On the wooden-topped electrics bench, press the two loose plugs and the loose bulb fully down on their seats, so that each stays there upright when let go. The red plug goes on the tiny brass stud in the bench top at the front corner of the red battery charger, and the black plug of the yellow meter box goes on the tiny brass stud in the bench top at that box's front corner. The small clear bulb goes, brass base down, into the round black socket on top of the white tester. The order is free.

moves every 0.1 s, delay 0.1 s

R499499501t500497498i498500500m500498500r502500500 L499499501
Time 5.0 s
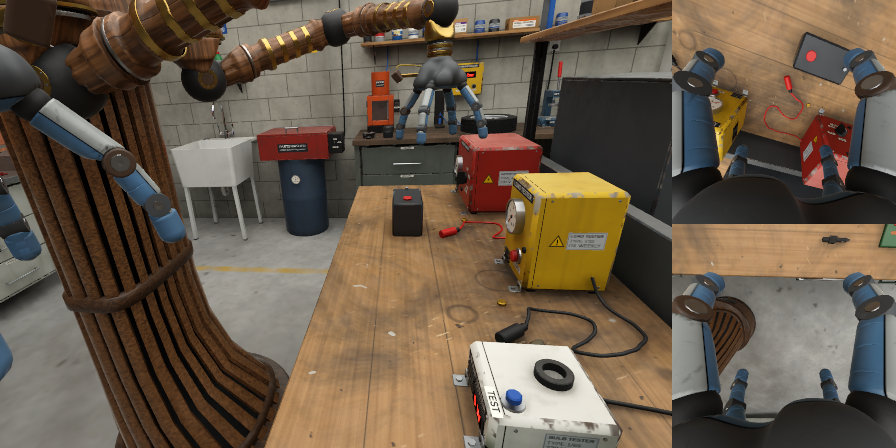C522 R439531304512599498420509440195t500390679i609500679m500609679r391500679e485460393 L563539485501600493419505559195t500610679i610500679m500390679r390500679e500464575

Rt500480488i492500502m500492502r508500502
Rt500478487i483500505m500483505r517500505
Rt500478485i482500504m500482504r518500504
Rt500486490i482500504m500482504r518500504
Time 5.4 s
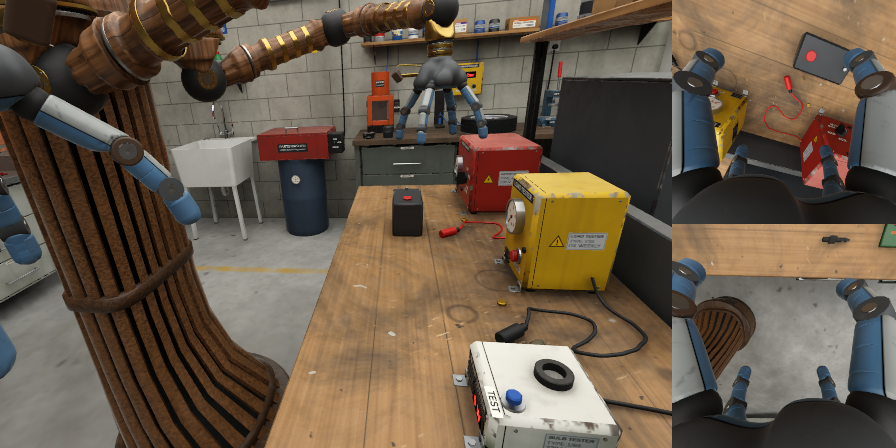C522 R439531304512599498420509440195t500365663i592500683m500592683r408500683e485460393 L563539485501600493419505559195t500610679i610500679m500390679r390500679e500464575

Ri482500503m500482503r518500503
Ri482500502m500482502r518500502
Ri482500501m500482501r518500501
Ri482500500m500482500r518500500
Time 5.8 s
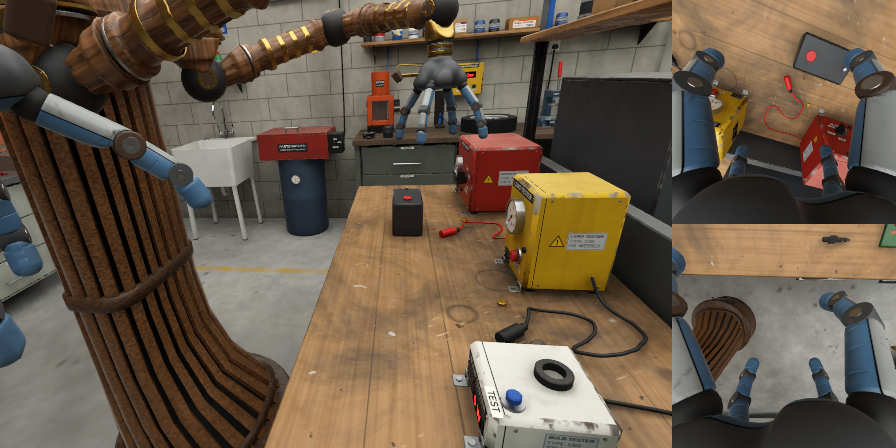C522 R439531304512599498420509440191t500360659i570500686m500570686r430500686e485460393 L563539485501600493419505559195t500610679i610500679m500390679r390500679e500464575

Ri482500499m500482499r518500499
Ri483500498m500483498r517500498
Ri483500497m500483497r517500497
Ri483500497m500483497r517500497
